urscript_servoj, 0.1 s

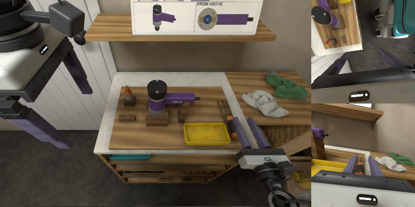R joints 54 70 -128 119 -67 -84 -44, 424 -330 99, 100 1 -5, 1 -100 0, 43. L joints 116 49 -89 127 116 -96 -11, 320 174 306, 0 0 -100, -100 1 0, 128. Torso joints 400. Base. Head 0 52. Camera 145 0 562, 62 0 -79, 0 -100 0
servoj([0.9364, 1.2134, -2.2422, 2.0755, -1.1747, -1.4694, -0.7735]) # right
rq_move(169) # right
servoj([2.0302, 0.8577, -1.5485, 2.2096, 2.0315, -1.6813, -0.1968]) # left
rq_move(0) # left
set_torso([0.400])
set_base([0.000, 0.000, 0.0000])
set_head([0.0016, 0.9075])

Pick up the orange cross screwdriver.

servoj([0.8342, 1.1420, -2.1437, 1.9820, -1.1772, -1.4915, -0.7600]) # right
servoj([2.0291, 0.8582, -1.5492, 2.2100, 2.0303, -1.6804, -0.1972]) # left
set_base([0.000, 0.000, 0.0003])
set_head([0.0021, 0.9054])
